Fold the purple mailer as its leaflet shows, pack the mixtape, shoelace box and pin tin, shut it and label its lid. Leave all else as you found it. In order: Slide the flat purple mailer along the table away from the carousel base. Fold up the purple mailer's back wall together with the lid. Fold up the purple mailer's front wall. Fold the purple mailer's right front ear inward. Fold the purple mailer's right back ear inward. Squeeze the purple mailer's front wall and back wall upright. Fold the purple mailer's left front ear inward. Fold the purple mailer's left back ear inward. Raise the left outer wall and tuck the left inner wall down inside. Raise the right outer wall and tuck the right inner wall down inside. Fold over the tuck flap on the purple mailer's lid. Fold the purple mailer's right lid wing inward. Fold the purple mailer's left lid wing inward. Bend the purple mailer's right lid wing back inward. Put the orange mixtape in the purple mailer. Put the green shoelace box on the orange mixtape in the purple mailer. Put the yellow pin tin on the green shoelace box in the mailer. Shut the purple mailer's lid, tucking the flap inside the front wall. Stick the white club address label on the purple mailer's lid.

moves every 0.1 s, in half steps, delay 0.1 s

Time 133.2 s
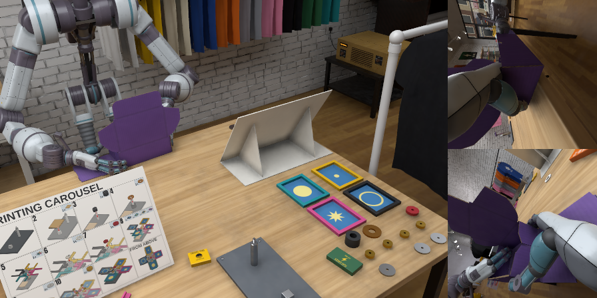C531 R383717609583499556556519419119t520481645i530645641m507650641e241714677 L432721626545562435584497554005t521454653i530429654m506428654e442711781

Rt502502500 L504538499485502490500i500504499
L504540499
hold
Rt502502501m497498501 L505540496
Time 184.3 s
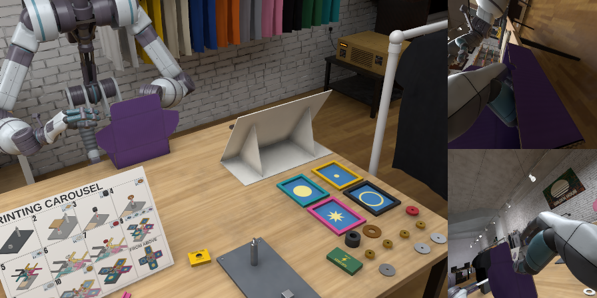C531 R376667583590517541540428444062t521517653i530599654m506600654e243701652 L407722615531578445583505555085t519495653i528389654m506389655e438713761

Li508501501
R516500504 Lt512499501
R539500518 Li508501501
R558502527e523510500 Li508501500
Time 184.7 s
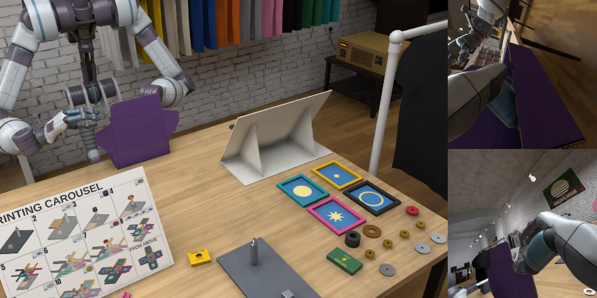C531 R378667584590517541540428444062t521517653i530599654m506600654e245702653 L407722615531578445583506555085t520495653i529390655m506389655e438713761

R563502529e526510496
R556502527498502499500t500505500i500497500m500497500e530516502 Lt512499500
R544504522494502493500t500506500i500495500m500495500e536522510
R530504516486500487500e548530521
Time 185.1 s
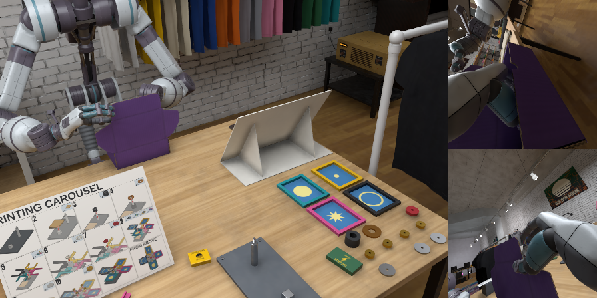C531 R389667590590517541539427444061t521518653i530599654m506599654e249704652 L407722615532577445583506556085t521495653i530389654m506389655e438713760

R517504508478498482500t500504500i500495500m500495500
R505506503472500481500i500498500m500499500
R501506502470500482500t501509499i500494500m500497500 Lt512498501
R497502503466502485500t500501500i500499500
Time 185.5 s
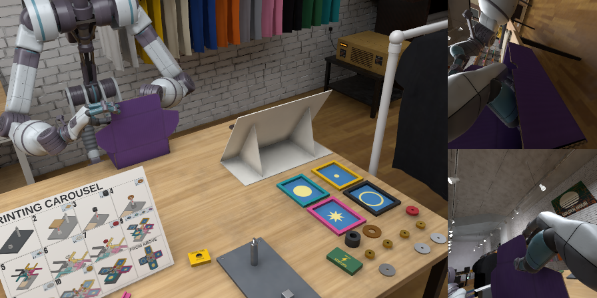C531 R393668593592512537528413459048t521524653i530593654m506593654e263712659 L407722615532577445583506556085t521495653i530389654m506389655e438713760

R495502506465502487500t500504500i500496500m500497500
R495502506465502487500t499496500i500501500m499500500e524508503 Li506502501
R495502506465504487500t498496500 Lt512498500
R495504506466506489500t498495500i501503500m500502500
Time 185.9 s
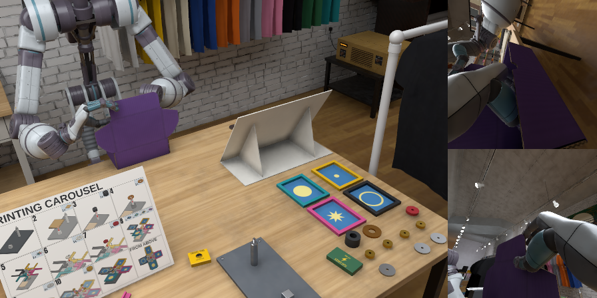C531 R392668595594512532518403482045t524526653i529591654m506591654e270715661 L407722615532577445583505556085t521495653i530389655m506389655e438713760

R495506506466506489500t496495500
R495508506464508490500
R495510504464510490500t493496500
R495510504464510490500t491496500e507504508
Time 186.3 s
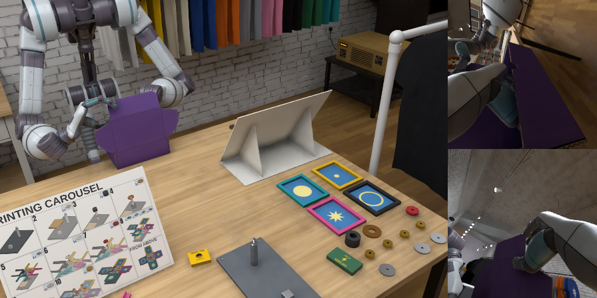C531 R390668597597511523510401507049t527524653i529594654m506593654e274717664 L407722615531577445583506555085t521495653i530389655m506389655e438713760

R495510504464512492500t490496500
R495512504464510492500t489495500i501500500m500501500
R495514504462508492500t489495500
R494516502461508495500t489495500
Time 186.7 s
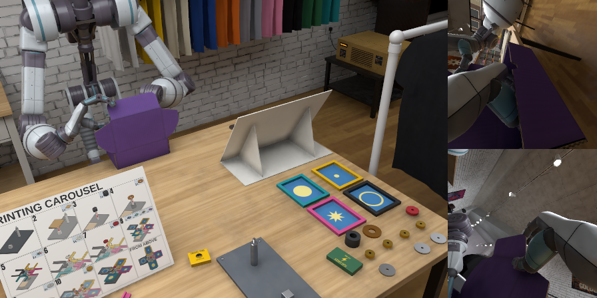C531 R388670598599508513504405531050t524524653i529594654m506593654e275718666 L407722615531577445583506555085t521495653i530389655m506389655e438713760

R494516502461508495500t489494499 Lt513498501
R494518502462506497500t490493499m500501500e493494490
R494522500460506499500t490492499 Li505502500
R493528498463508503500t492491500i502501501m500501500
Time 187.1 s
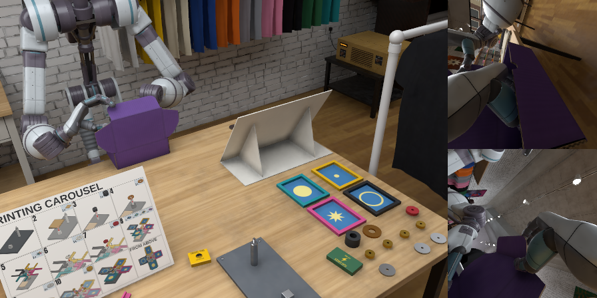C531 R387672600600507506503417556051t520524653i529595654m506594654e274718666 L407722615532577445583505555085t521495653i530389655m506389655e438713760

R496534501468508505500m500501500
R497542505485508506500t496490500
R498550509511506507500t498491500i501499500
R503554510529504506500t500491500 Li505502501
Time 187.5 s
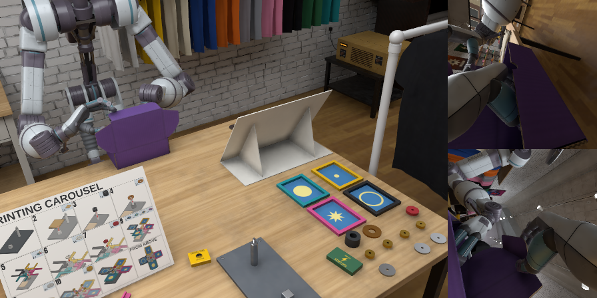C531 R385679601599510498509427567056t515520653i531597655m506595654e271719670 L407722615532577445583505555085t521495654i530389654m506389655e438713760

R507554508535504506500t502494500i500499499 Lt513497500
R509550508535504504500t504498500e489514539
R506542505530504504500t505505500i499496499m500499500e488510531
R495528497520502504500t504504501m500498500e489506520
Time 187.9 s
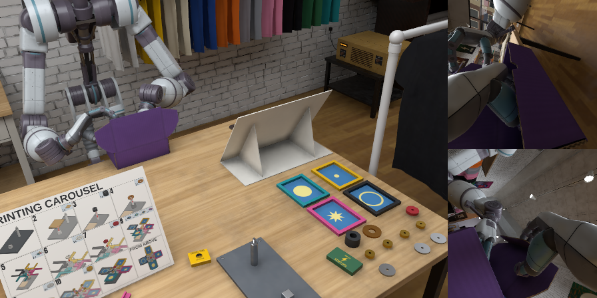C531 R386688604599513499512413548064t518513653i531597655m506598655e269722678 L407722615532577445583505555085t521495653i530389655m506389655e438713760

R482510489i499500500m500498499e485500505
R464494475t502498500i500506500m500502499e474494491
R441486463502500501500t501495500i500510501m500505500e464488484 Li505503500
R425484451m500504500e460484478
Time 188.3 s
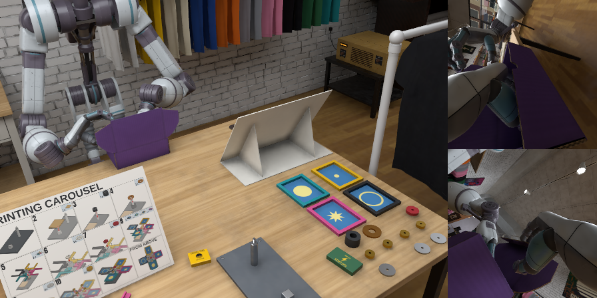C531 R380689601599515499514411543064t521516653i530598654m506602655e265721677 L407722615532577445583505555085t521495653i530389655m506389655e438713760

R416484441i500504500m500502500e459480473
R433486451m500501500
R469494474 Li505503501
Rm500499500
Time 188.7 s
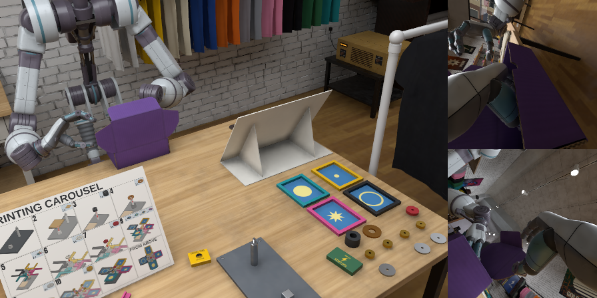C531 R364685592599515499514411542072t521512653i530604655m506605655e258718673 L407722615532577445583505555086t521496653i530389654m506389655e438713760

hold
hold
hold
hold
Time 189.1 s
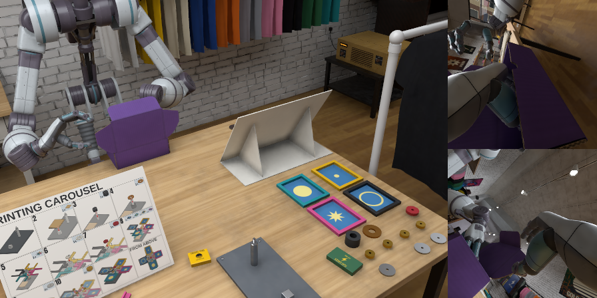C531 R365685592599515499514411542072t521512653i530604655m506604655e259718673 L407722615531577445583505555085t521495653i530389655m506389655e438713760

R499504498 Lt512496500
hold
Li505504501
hold
hold
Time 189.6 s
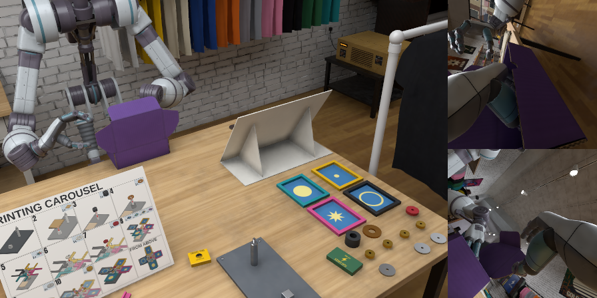C531 R364685592599515499514411542072t521512653i530604655m506604655e258718673 L407722615531577445583505555085t521495653i530389655m506389655e438713760

R523488458514496504500t500496500i500504500m500504500
R542472423526494509500t500498500i500502500m500502500 Li505504500
R553466426526494509500t500495500i500505500m500505500e532466424 Lt513496501
R552478456521494508500t500498500i500502500m500502500 Lt512496501
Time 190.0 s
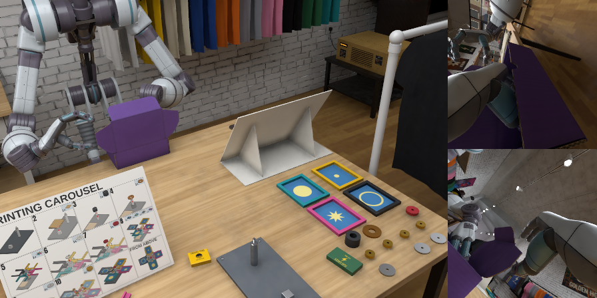C531 R371680581598519505516406531078t521509653i530607655m506607655e264714661 L407722615531578445583505555086t522495653i530389654m506389655e438713760

R545486497t500495500i500505500m500505500
R535494527504500501500t500493500i500507500m500507500
R516500545t500491500i500508500m500509500 Lt512495501
R494498552t500498500i500501500m500501500e470518540
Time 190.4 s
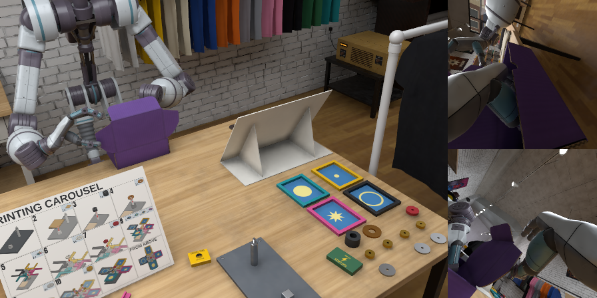C531 R378678585598520508518405526093t521502654i530615655m505615655e266714662 L407722615532578445583505555085t521495653i530389654m506389655e438713760

R482500553t501498500i500501500m500501500
R483504555t502497500i500503500m500503500 Lt511495501
R496502556t502492500i500508500m500508500
R508498556t503497500i500502500m500502500 Li505504501
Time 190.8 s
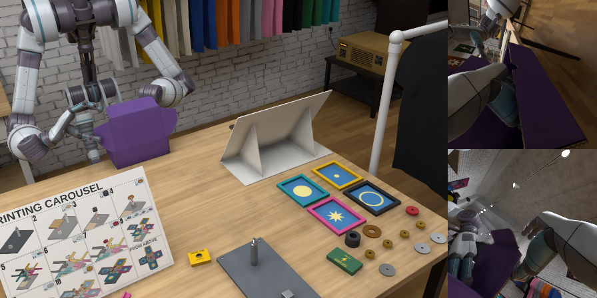C531 R375677598598520508518405526103t519496653i530619655m505619655e259718671 L407722615532578445583505555085t521495654i530389654m506389655e438713760

R523492550t504496500i500503500m500503500e491510528
R535488542t504495500i500505500m500505500
R547486532t505492498i500505500m500509499
R554488520t505493498i500506499m500508499 Lt510495500
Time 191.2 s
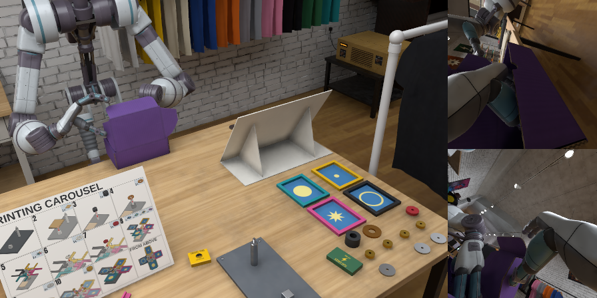C531 R381674607598520508518405526119t520486652i530625655m505625655e260720675 L407722615532578445583505555085t521495654i530389655m506389655e438713760

R560490505i500504499
R562492492t504499500e537498479
R559496481t502502501
R552500470
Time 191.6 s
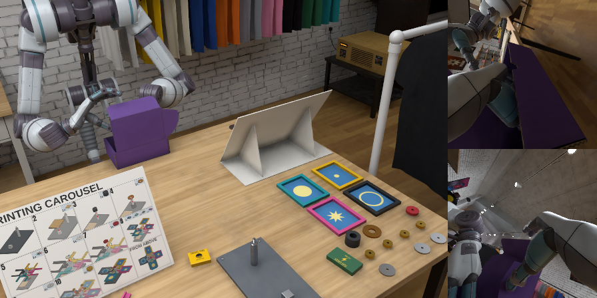C531 R394672607598520508518405526119t524481650i530629654m505630654e268719671 L407722615532577445583505555085t521495653i530389655m506389655e438713760

R544504466t500504502
R534504467t499505502 Lt510495501
R515504481t498505502
R495502497t497505501 Lt509495501
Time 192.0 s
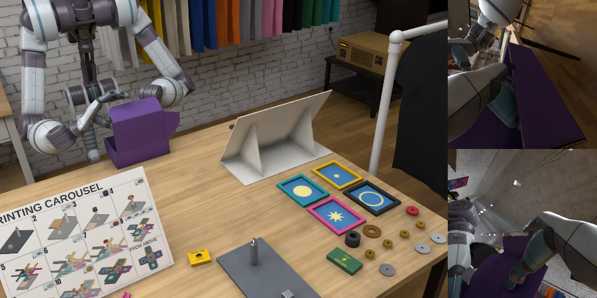C531 R400672602598520508518405526119t526485652i530629654m505630654e275718666 L407722615532578445583505555085t521495653i530389655m506389655e438713760

R469500515t496504501
R446500522e448506528 Lt509495500
R432502510t497501500e440502522
R425502493t497499500
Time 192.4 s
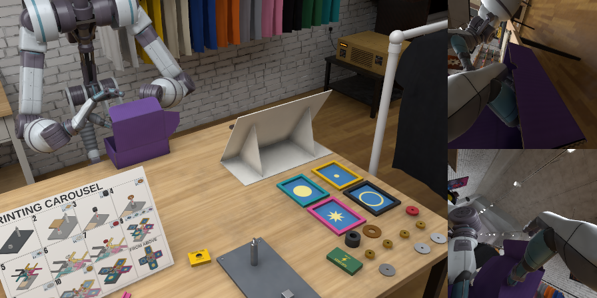C531 R390672606598520508518405526119t522489653i530629654m505630654e265719671 L407722615532578445583505555085t521495653i530389655m506389655e438713760

R419504480
R419502474t500498500 Li506505501
R448504480
R483502491
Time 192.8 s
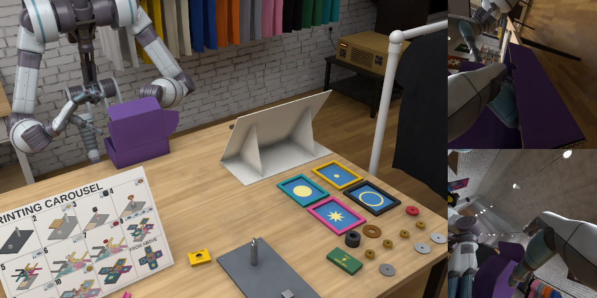C531 R374672602598520508517405526119t521487652i530629654m505630654e257718673 L407722615531578445583506555085t521495653i530389655m506389655e438713760

Lt509494501
hold
hold
hold
hold
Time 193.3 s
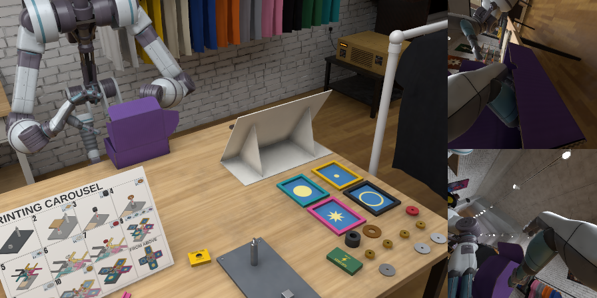C531 R374672602598520508517405526119t521486652i530629654m505630654e257718673 L407722615531578445583506555085t521495653i530389655m506389655e438713760

hold
hold
hold
Li506505500
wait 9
Lt508494501
hold
hold
Li506506501
hold
hold
Lt509493501
hold
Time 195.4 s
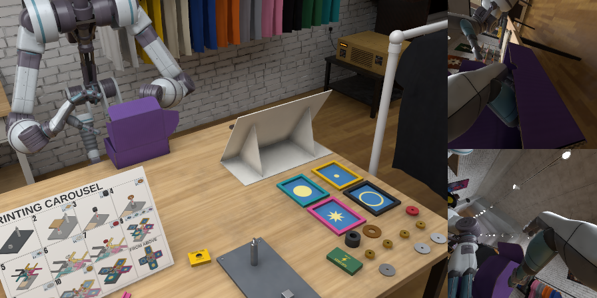C531 R374672602598520508517405526119t521486652i530629654m505630654e257718673 L407722615531578445583506556085t521495653i530389655m506389655e438713760

hold
hold
hold
Lt508494500
hold
hold
hold
hold
Lt508493501
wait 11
R497502505491498511500t500508502i500497501m501496501e468482482 L497498505
R492500515480496523500t500512502i500494501m501493501 L493462512
R487492519475494528500t500514501i500491501m500490500 L487428519t506496500i503505501
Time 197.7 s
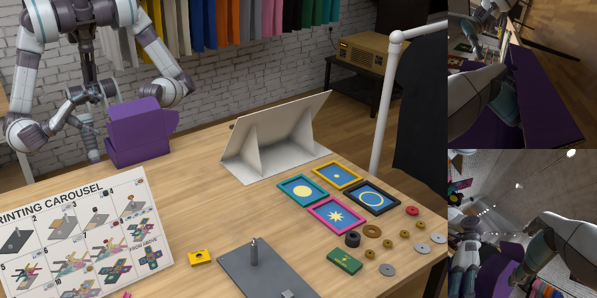C531 R374672604596528508525409533113t521493653i530626655m506626655e251715669 L406719616531579447583505555077t527489654i535394655m506389655e439712760

R486494523475494528500t500512500i500490500m500489500 L484410530t496504500i496497500
R487496527474496526500t500503500i500490500m500489500 L491418540502506499500t494509499i495492499m500496500e527480492
R489498526474496526500t500502500i500492500m500495500 L505430546504514499500t494511499i496490499m500495500e541472505
R489498526476494526500t500502500i500497500m500495500 L529444548504526499500e562456519
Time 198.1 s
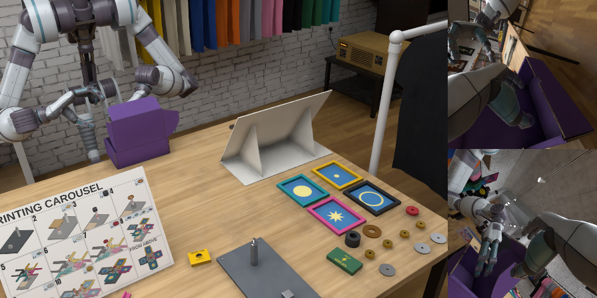C531 R371672608589546504538421548092t521502653i530614655m506614655e242708663 L404703623530579446585503553085t524494654i531389655m506387655e443709758

R489498526474494526500t500501500i500502500m500500499 L546454549504534501500i499497500
R488502529474496526500t500506500i500498500m500497500 L560458553506536505500
R488498531474496524500t500501500i500500499m500499500 L564454554505536509500
R495504533474498524500i500501500 L571456544503532518500e549454540
